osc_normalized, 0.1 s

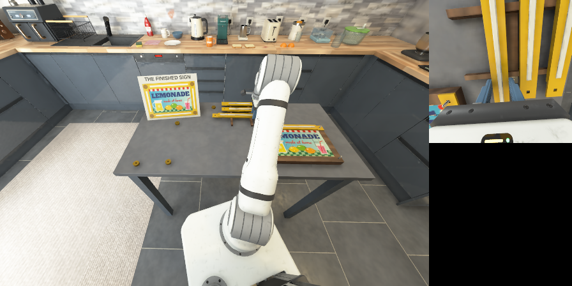R 595 -321 26, 0 0 -100, 95 -32 0, 35. Base. Head -18 50. Camera -3 127 595, 61 -20 -77, -31 -95 0

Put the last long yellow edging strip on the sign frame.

[-0.006, 0.002, 0.050, 0.000, 0.000, 0.000, 1.00, 0.000, 0.000, 0.000, 0.000, 0.000]
